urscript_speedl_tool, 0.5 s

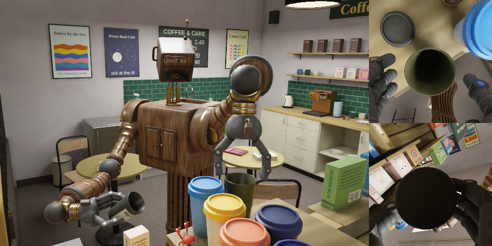R -216 536 944, 100 -6 -1, -2 -41 91, 60, tips 0 -41 144, 23 31 146, 0 37 146, -23 33 147. L 150 287 710, -2 99 -15, -99 0 14, 93, tips 0 56 145, 23 -55 147, 0 -55 147, -23 -56 147. Camera 1726, 0 22 97, 100 -1 0

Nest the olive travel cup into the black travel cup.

speedl(in_tool([0.000, 0.000, 0.000, 0.00, 0.00, 0.00]), a=5) # right
rq_move(164) # right
set_thumb([0.000, 0.000, 0.000]) # right
set_index([0.000, 0.000, 0.000]) # right
set_middle([0.000, 0.000, 0.000]) # right
set_ring([0.000, 0.000, 0.000]) # right
speedl(in_tool([-0.006, 0.000, 0.041, 0.00, 0.00, 0.02]), a=5) # left
rq_move(77) # left
set_thumb([0.000, 0.008, -0.002]) # left
set_index([0.000, 0.002, 0.000]) # left
set_middle([0.000, -0.003, 0.000]) # left
set_ring([0.000, 0.002, -0.001]) # left
